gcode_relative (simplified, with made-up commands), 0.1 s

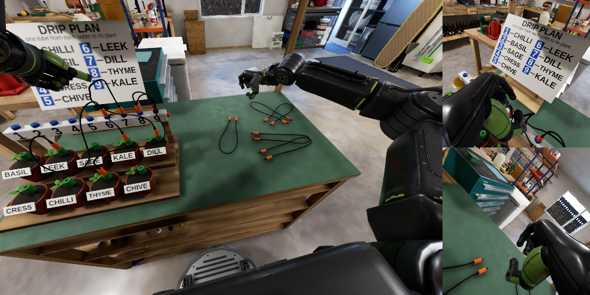R 657 -239 182, 37 8 -92, 87 33 38, 13, tips 18 27 106, 17 67 107, 6 43 74, -10 41 66, -21 39 59. L 563 254 324, 57 -40 -72, -57 -82 0, 11, tips 17 -29 106, 17 -65 107, 6 -44 74, -10 -40 66, -22 -39 60. Base. Camera 100 -17 490, 65 -14 -74, -21 -98 0

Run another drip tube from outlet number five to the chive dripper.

T1 G91 G1 X4.6 Y1.0 Z-7.7 A-2.6 B-0.2 C3.0 S12.9
T2 G91 G1 X0.0 Y0.0 Z0.0 A0.0 B0.0 C0.0 S11.4
